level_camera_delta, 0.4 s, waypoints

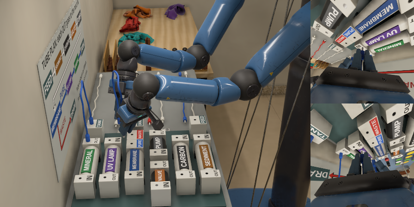R -135 694 1185, -15 86 -48, 95 -2 -32, 13. L -113 693 1102, -33 87 37, -75 0 -66, 12. Base. Camera 848, -1 48 88, 100 3 0

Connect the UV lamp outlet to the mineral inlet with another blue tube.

R500500499500501500487 L501499499500500500488 B554520522
